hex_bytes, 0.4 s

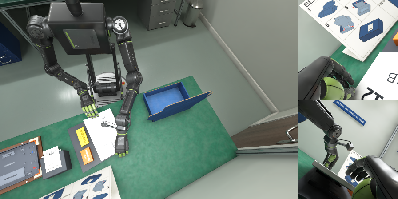R -253 880 254, 41 57 -71, 29 -82 -50, 56, tips 15 11 125, 21 82 126, 4 82 126, -12 83 122, -28 84 110. L -88 906 29, -1 96 -28, 1 28 96, 1, tips 15 -40 124, 21 -56 125, 4 -56 125, -13 -57 122, -27 -59 109. Base. Camera 1740, 10 92 39, 99 -10 0

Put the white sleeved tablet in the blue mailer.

7FF8F49788008008006CC8008008008008008008008008008008008008008008007FE7FD805800800800BDA80D8227F8800800800800800800800800800800800800800800800
